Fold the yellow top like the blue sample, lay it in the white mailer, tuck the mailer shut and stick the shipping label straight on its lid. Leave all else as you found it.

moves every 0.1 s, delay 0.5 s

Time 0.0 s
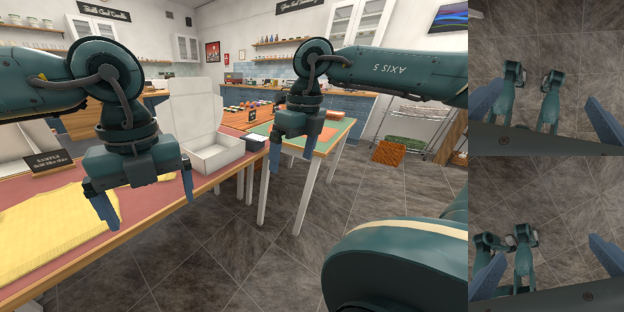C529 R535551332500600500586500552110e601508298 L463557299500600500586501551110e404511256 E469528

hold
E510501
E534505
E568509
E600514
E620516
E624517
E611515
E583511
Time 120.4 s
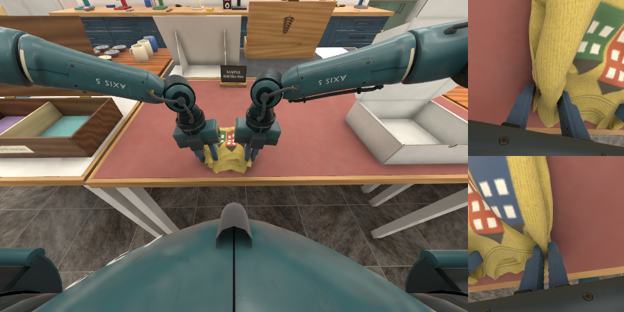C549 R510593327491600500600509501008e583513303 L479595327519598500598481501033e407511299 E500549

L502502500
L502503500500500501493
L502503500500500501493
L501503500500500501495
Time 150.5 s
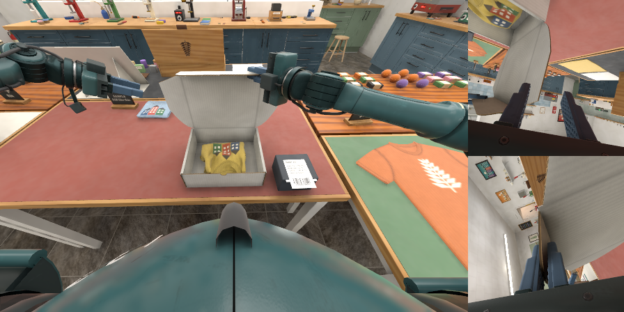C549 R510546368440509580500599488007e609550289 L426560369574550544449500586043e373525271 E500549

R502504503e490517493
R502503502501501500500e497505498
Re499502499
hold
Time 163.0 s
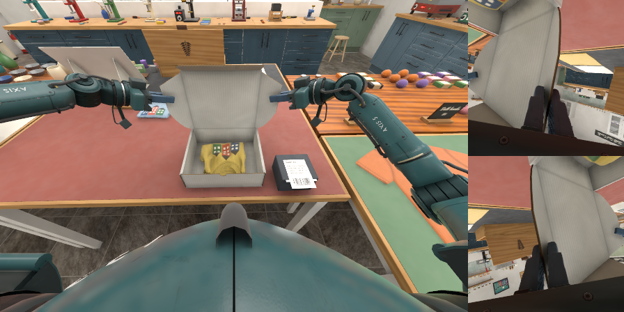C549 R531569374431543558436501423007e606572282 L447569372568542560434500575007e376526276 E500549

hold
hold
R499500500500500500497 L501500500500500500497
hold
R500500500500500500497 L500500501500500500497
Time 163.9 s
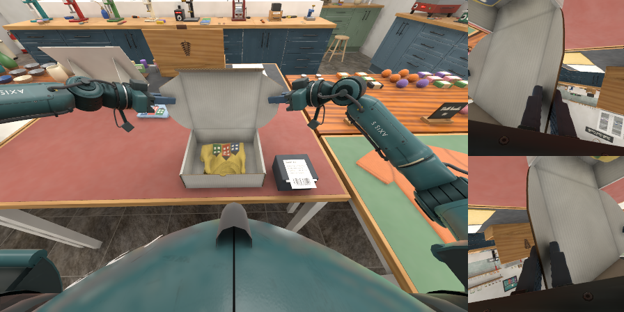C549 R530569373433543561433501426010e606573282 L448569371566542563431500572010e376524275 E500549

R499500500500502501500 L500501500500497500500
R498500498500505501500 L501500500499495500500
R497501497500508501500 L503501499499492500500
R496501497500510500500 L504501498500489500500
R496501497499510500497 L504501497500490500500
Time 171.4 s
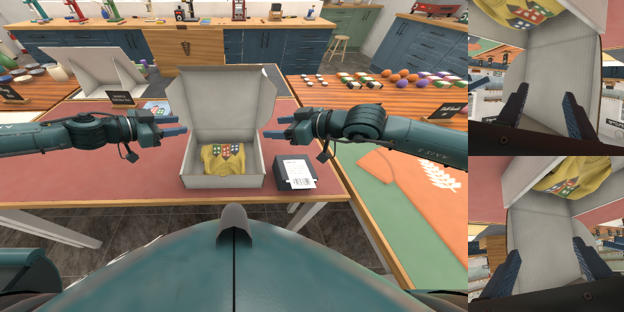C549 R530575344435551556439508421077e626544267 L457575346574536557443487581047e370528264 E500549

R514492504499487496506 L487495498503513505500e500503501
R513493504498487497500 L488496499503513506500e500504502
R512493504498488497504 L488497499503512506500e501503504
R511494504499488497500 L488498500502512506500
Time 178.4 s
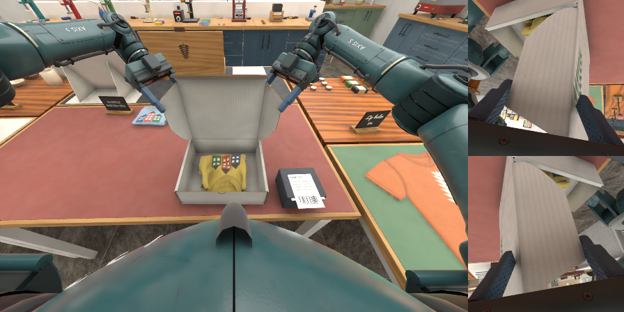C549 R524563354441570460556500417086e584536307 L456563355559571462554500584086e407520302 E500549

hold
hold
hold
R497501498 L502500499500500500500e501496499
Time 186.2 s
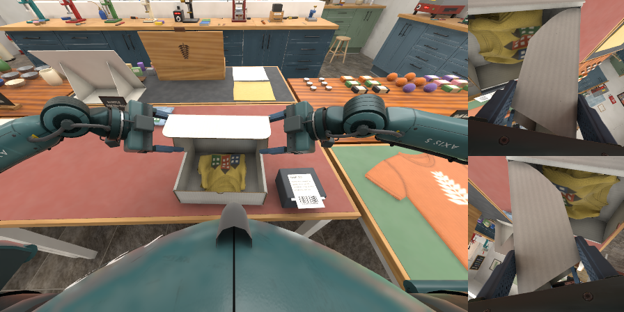C549 R517574331428557540498555416075e623542272 L463574332570558542495445584075e370557259 E500549

R503513495501501500500 L499509496503499500500e504517489
R504518491504502499500 L499514492507500500500
R505520490506502499500 L499516491508500501500
R504520491506502499500 L499516492508499501500
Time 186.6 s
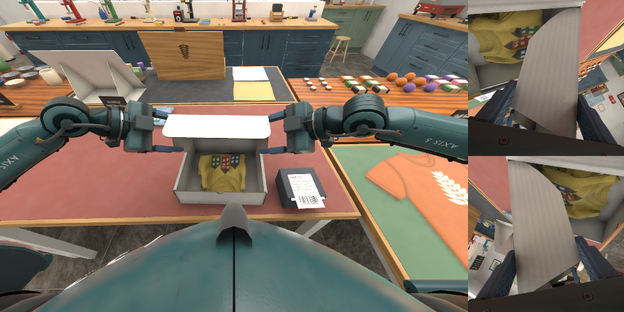C549 R517574331428558539498555416075e623542272 L463574332570558542495446584075e374568259 E500549

R504520492506502499500 L499516492508499501500
R504519492506502499500 L499515492508500501500
R504518493505502499500 L499515493507500500500
R504518493505502499500 L499514494507500500500
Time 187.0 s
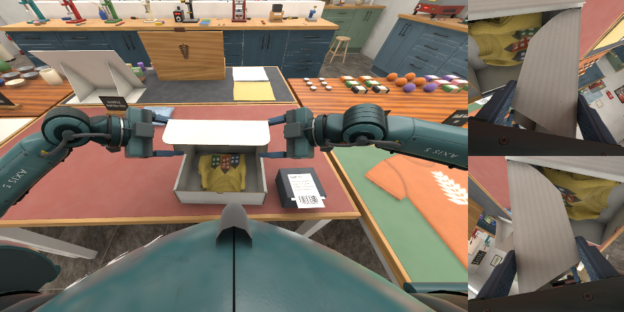C549 R517577328428554544498562421076e625545269 L463577329571553547495438578075e374572252 E500549

R504517494504502500500 L499514494506499501500
R504516494503502500500 L499513495505499501500
R503515495503501500500e500515489 L500512496504500500500
R503513496502501499500e500516488 L500511497503500500500
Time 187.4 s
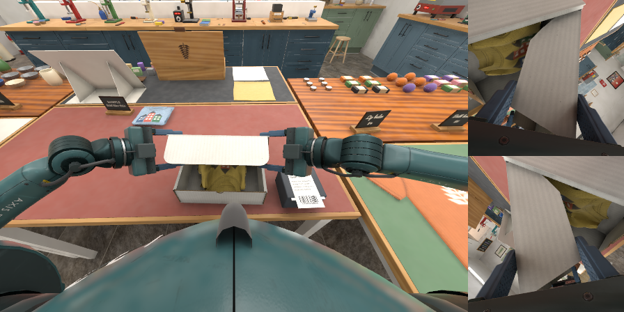C549 R518583324428546552498573432076e626551264 L463583325570546555495427568075e372571242 E500549

R502511496501501499500e499516489 L500509497502500500500
R502510497500501499500e499515489 L499507498501500500500
Re500508494
hold
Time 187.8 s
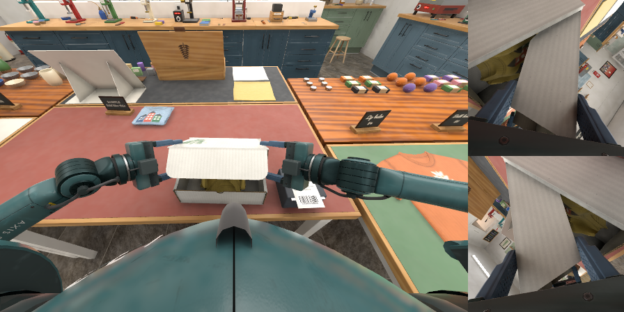C549 R518588322428539557497581441076e626557260 L463588323570539560495419558075e372572236 E500549

L500502500
hold
hold
R500500500500500500500
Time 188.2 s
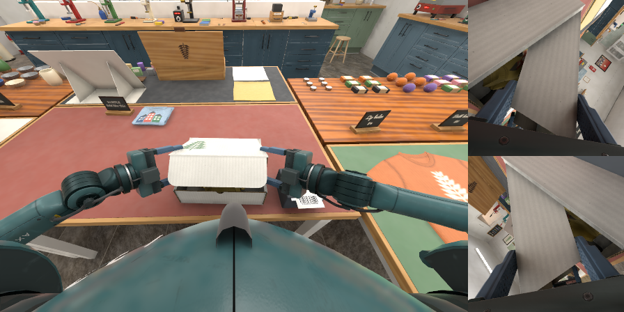C549 R518591321428535560497584446076e625564256 L463590322570535562495415553075e372573233 E500549

hold
hold
hold
R500501500500500500510
R500501500500500500509
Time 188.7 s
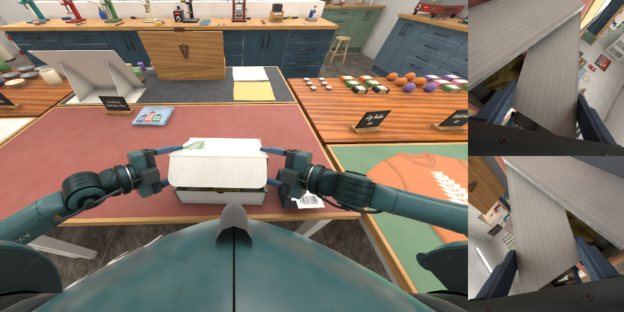C549 R518590321428535560497584446076e626564256 L463590322570534562495415553075e372573233 E500549

hold
hold
R501500500499500500500
R506502500498500500500
R512503499497501500500
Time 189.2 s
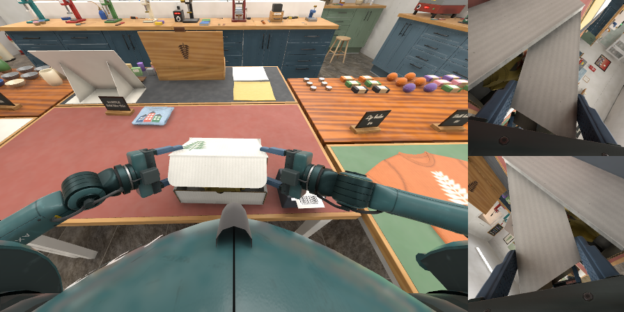C549 R518590321428535560497585447084e625564255 L463590322570535562495415553075e372573233 E500549

R518502499
R522498500498500499500e510481484
R522492502495499497500e509473490
R519485504491499496497e507469497
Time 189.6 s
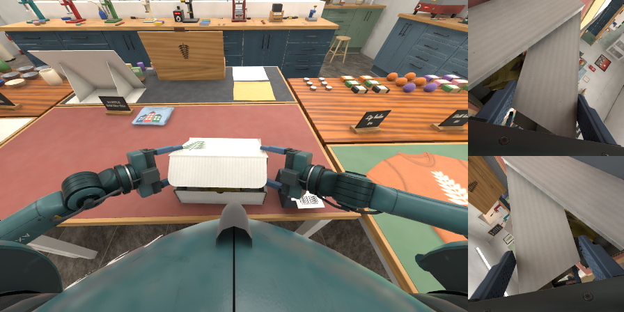C549 R518590320428536560497584446085e626563255 L463590322570535562495415553075e372573233 E500549

R513481506489499495500
R507481504487499494500
R503481502485499493500
R500481501485500493495
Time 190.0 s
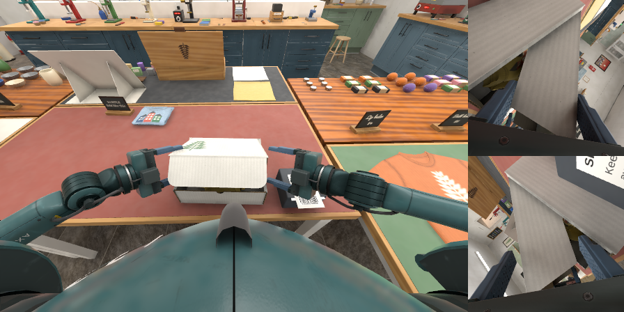C549 R526590320429539559497582442085e630554250 L463590322570535562495415553075e372573234 E500549

R497480500486501492500
R495479499487502492495
R493479498488503491500
R491480498488503490495
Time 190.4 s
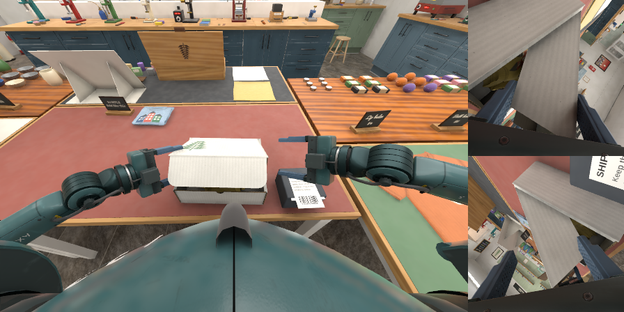C549 R532583322432554550505571429082e630547253 L463590322570535562495415553075e372573234 E500549

R489481498488504490500e479489541
R487482498489505489495e475484542
R486485498490506489500
R484488497491506488500
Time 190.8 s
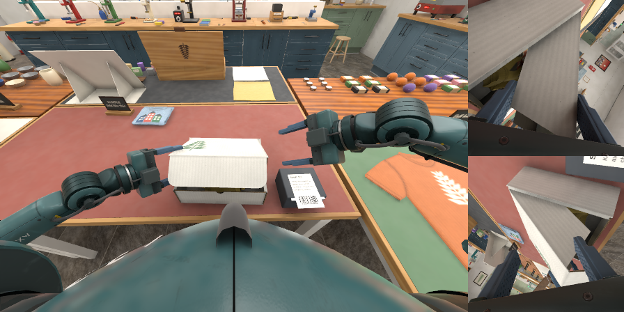C549 R531574322441571538510554416072e626546265 L463590322570535562495415553075e372573234 E500549

R481494495492506488500
R477498494494507488500
R473501492495507488500
R470502490496507488500
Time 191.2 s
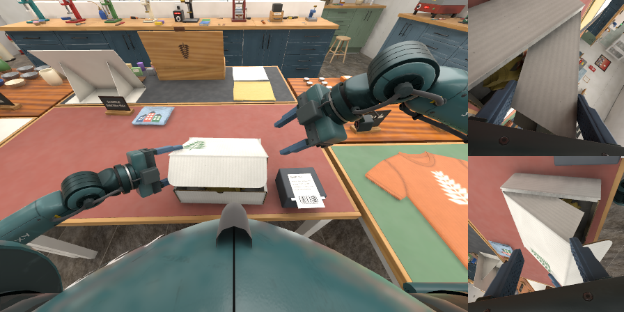C549 R525565321455585529511537408062e616540283 L463590322570535562495415553075e372573234 E500549

R469503490496506490500
R469505490497505491500
R469507489498505492500
R469508489499505493500
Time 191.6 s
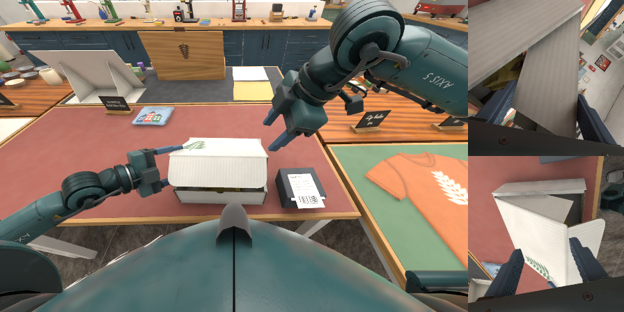C549 R516563319474594522507525403062e600533298 L463590322570535562495415553075e372573234 E500549

R473507490499504494500
R478507492499503495500
R484506494500502497500e478492502
R489504496500501498500e486490500
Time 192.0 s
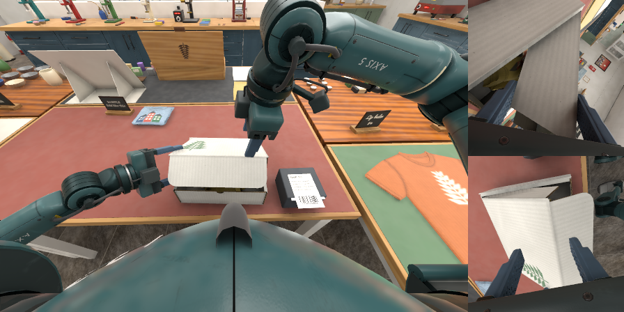C549 R503565314490598519502519402062e580527307 L463590322570535562495415553075e372573234 E500549

R494502498
R498501500500500500500
hold
hold
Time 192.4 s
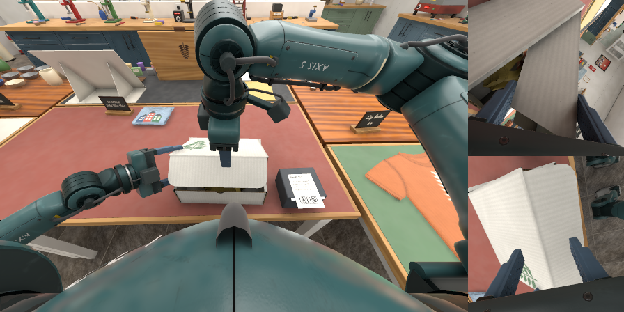C549 R492568310500598518498518402062e566524310 L463590322570535562495415553075e372573234 E500549

R500502500501500500500
R500505500
R499508501502500500500
R499509502503499500500
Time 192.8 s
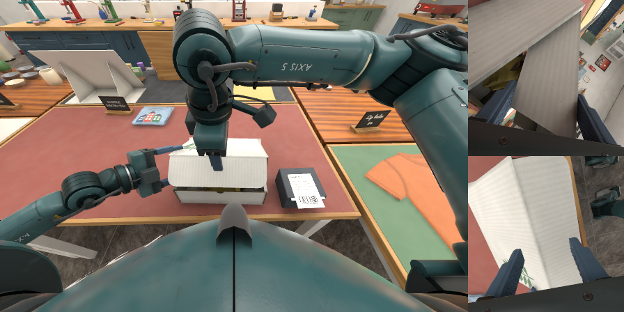C549 R490568309501598518497518402062e564523310 L463590322570535562495415553075e372573233 E500549

R499511502503499500500
R500514502503500500500
R500515502
R500514503
R500512504
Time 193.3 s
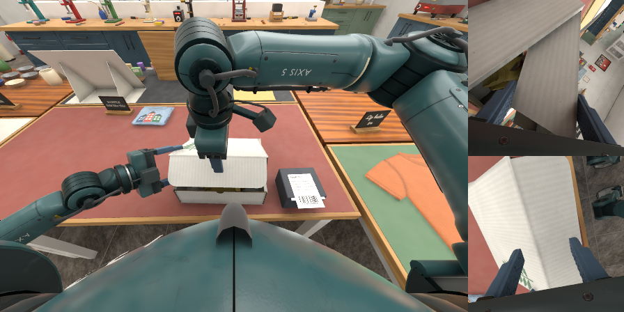C549 R490571309501598520497520402062e564524310 L463590322570535562495415553075e372573234 E500549

R500510504
R500508503
R500506503
R500505502
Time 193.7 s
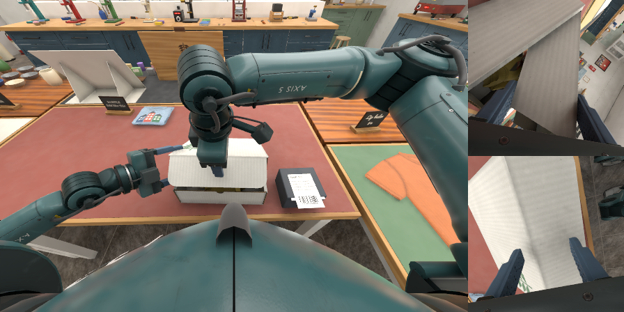C549 R490577310501597524498524403062e564527311 L463590322570535562495415553075e372573234 E500549

R500504501
hold
hold
L500501500497500500510
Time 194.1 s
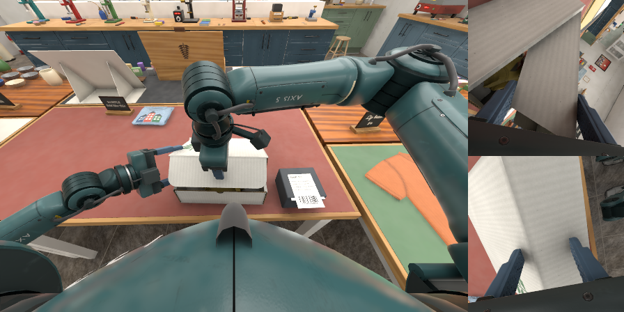C549 R490580312501597524498524403062e564528311 L463590322570535562495415553075e372573233 E500549

hold
L500500500498500500500
hold
L496500500
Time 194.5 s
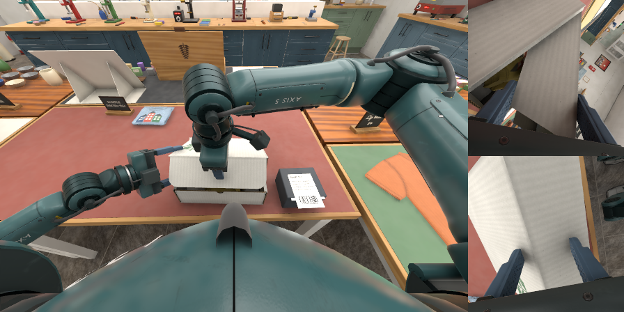C549 R490580312501597524498524403062e564528311 L463590322570535562495415553075e372573233 E500549

L491500500
L485499500
L478498499
L477495505497499500500
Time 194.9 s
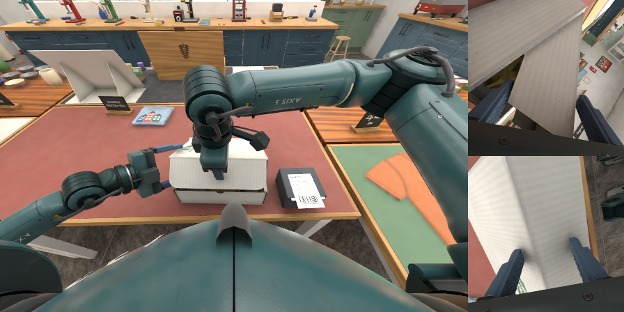C549 R490581312501597524498524403062e564529311 L463591322570536562495416554085e372573234 E500549

L480491516492498500500
L484488524488496499500
L489489526486495499500
L495492524485495499500
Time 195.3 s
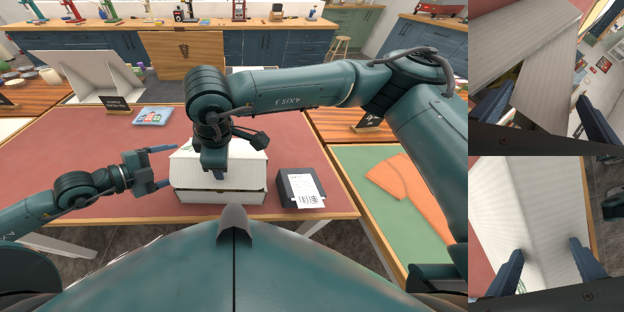C549 R490581312501597524498524403062e564529311 L456590322570536562495417555085e367560233 E500549

L497494523485495499500
L499495521485494498500
L501497519485494498500
L503498518485494499500
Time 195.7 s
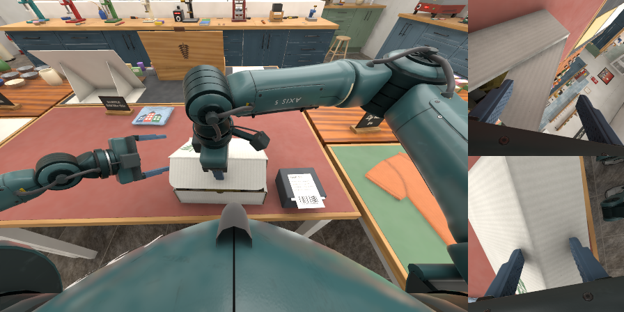C549 R490581312501597524498524403062e564529311 L449586330567546559491426567085e366555240 E500549

L504498517486493499500
L506498516486493499500
L506498516486493499500
L507498516486493499500
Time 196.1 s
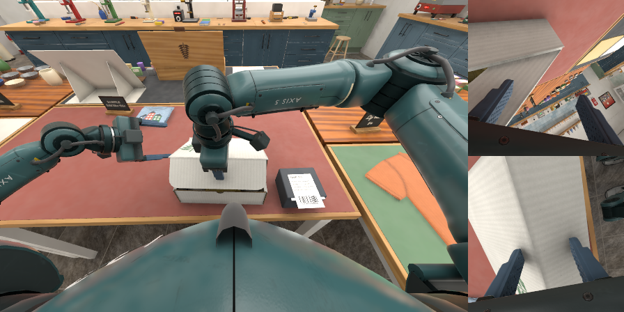C549 R490581312501597524498524403062e564529311 L449584340563557552484443581085e371567251 E500549

L508499514486492499500
L510499513486492499496
L510499513486492499500
L510499513487491500500
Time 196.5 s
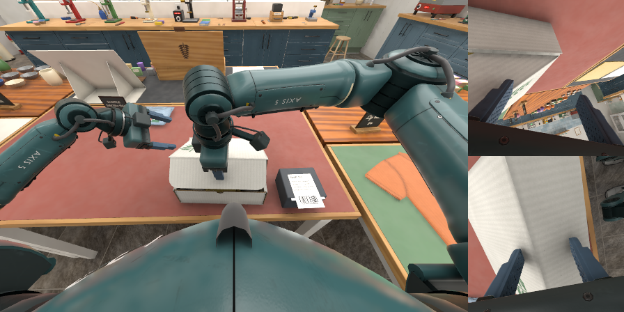C549 R490581312501597524498524403062e564529311 L451583347559567545475462589085e377571264 E500549

L510499512487491500500
L511499511487491500500
L511500510487491500500
L511500509488490501500
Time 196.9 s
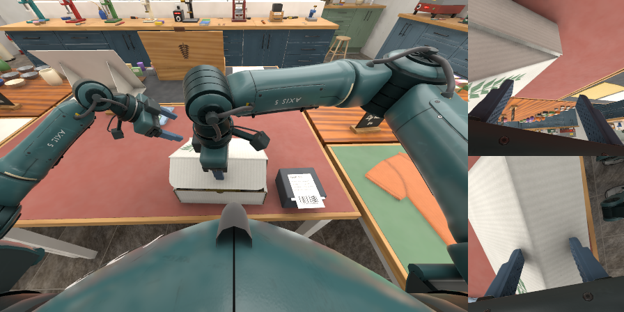C549 R490581312501597524498524403062e564529311 L454583353555575537464482591081e385571276 E500549

L510500508488490502500
L510500508488490502500
L511500508488490502500
L512501507489489502500
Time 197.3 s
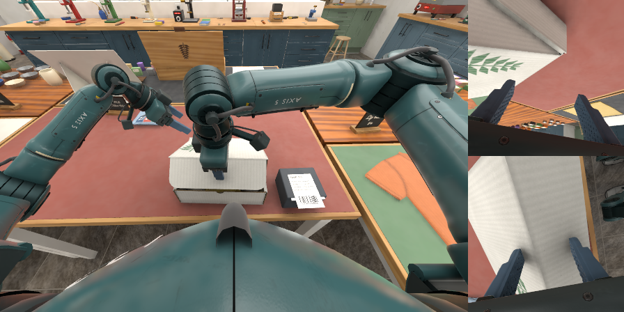C549 R490581312501597524498524403062e564529311 L459583358550582529451499587081e393569287 E500549

L512502507489489503500
L511503507489489503500
L512503507490489503500
L513504506490489504500
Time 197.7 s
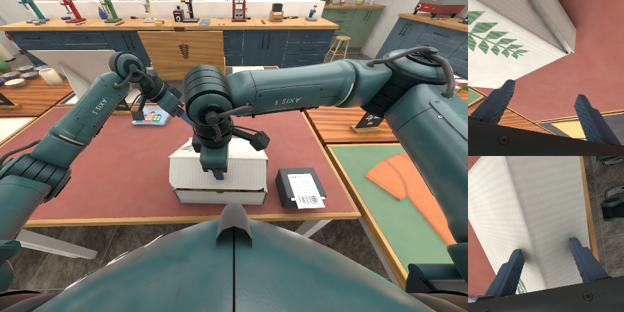C549 R490581312501597524498524403062e564529311 L463583362544588520438513578081e401566295 E500549

L514504506490489505500
L514505506490488505500
L514506506490488504500
L514506505491488505500
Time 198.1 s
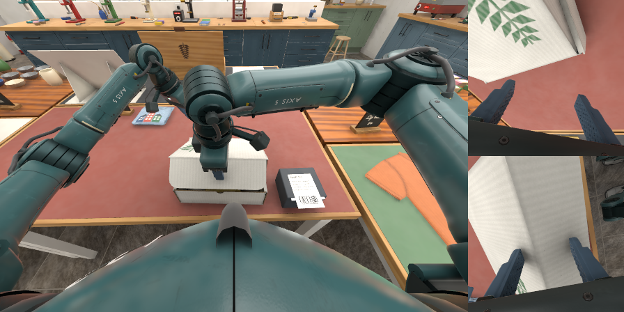C549 R490581312501597524498524403062e564529311 L468584365537592513425521563081e409563301 E500549

L515506505491488505500
L516506504492488506500
L516507503492488506500
L516508503492488506500
